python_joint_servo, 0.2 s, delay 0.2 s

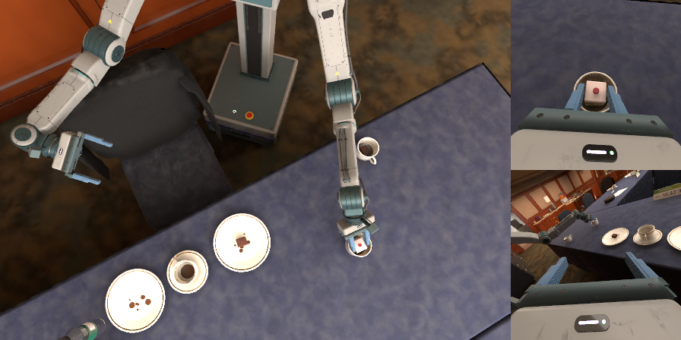R joints 63 14 31 82 -103 114, 792 -213 1022, 0 96 -26, 93 -10 -36, 110. L joints 40 28 53 0 -55 -149, 777 635 824, 53 46 -71, 66 -75 0, 42. Torso joints 726. Camera 909 312 1929, -24 -8 -97, -29 96 -1
right.servo_j([1.108, 0.242, 0.547, 1.428, -1.796, 1.983])
right.gripper.move(0.110)
left.servo_j([0.696, 0.480, 0.920, -0.004, -0.964, -2.606])
left.gripper.move(0.042)
torso.move(0.726)

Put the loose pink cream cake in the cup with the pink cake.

right.servo_j([1.108, 0.243, 0.545, 1.428, -1.796, 1.982])
left.servo_j([0.706, 0.452, 1.062, -0.029, -1.114, -2.606])
left.gripper.move(0.043)
